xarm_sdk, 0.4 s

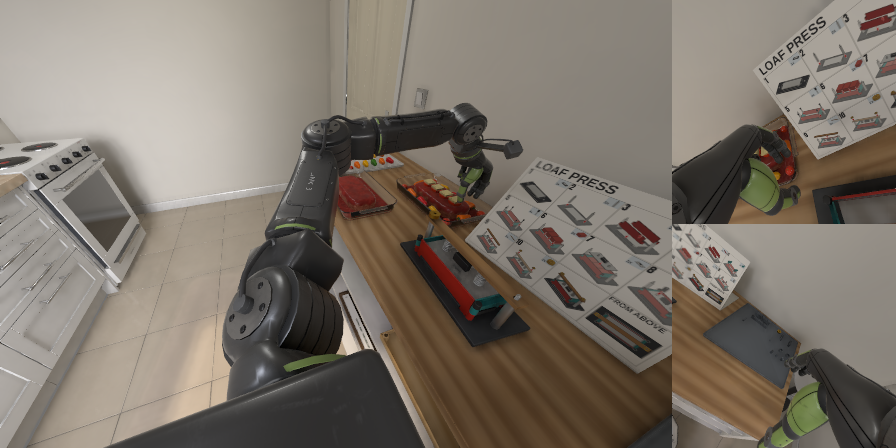R 281 -285 365, 0 0 -100, 100 0 0, 96, tips 15 -12 123, 21 106 124, 4 106 125, -12 107 122, -28 104 102. L 571 475 184, 0 1 -100, -98 -20 0, 40, tips 15 -19 124, 24 -74 125, 6 -74 125, -10 -40 66, -21 -39 59. Base. Head 71 37. Camera 50 83 497, 26 75 -61, 94 -33 0
right.set_servo_cartesian([281.0, -285.4, 365.1, -179.9, 0.1, 90.0])
right.set_gripper_position(850)
right.move_thumb(15.0, -12.1, 123.0)
right.move_index(21.1, 105.7, 124.2)
right.move_middle(4.0, 106.4, 125.3)
right.move_ring(-12.5, 106.8, 121.6)
right.move_little(-28.1, 104.4, 102.2)
left.set_servo_cartesian([571.4, 474.6, 184.3, -179.9, 0.5, -78.5])
left.set_gripper_position(355)
left.move_thumb(15.0, -19.0, 124.3)
left.move_index(24.0, -74.3, 125.2)
left.move_middle(6.0, -73.9, 124.9)
left.move_ring(-9.8, -40.3, 65.9)
left.move_little(-21.0, -39.3, 59.2)
base.move(0.0, 0.0, 0.0)
head.move(70.9, 37.2)

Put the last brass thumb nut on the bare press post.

right.set_servo_cartesian([280.6, -284.5, 365.3, -179.9, 0.1, 90.0])
right.move_thumb(14.9, -12.0, 123.1)
right.move_index(21.1, 105.6, 124.3)
right.move_middle(3.9, 106.3, 125.3)
right.move_ring(-12.6, 106.7, 121.6)
right.move_little(-28.2, 104.3, 102.2)
left.set_servo_cartesian([571.3, 475.4, 184.2, -179.9, 0.5, -78.6])
left.set_gripper_position(354)
left.move_thumb(14.9, -18.4, 124.0)
left.move_middle(6.0, -74.0, 125.0)
left.move_ring(-9.9, -40.1, 65.5)
left.move_little(-21.5, -39.3, 58.5)
base.move(4.7, -52.3, -4.6)
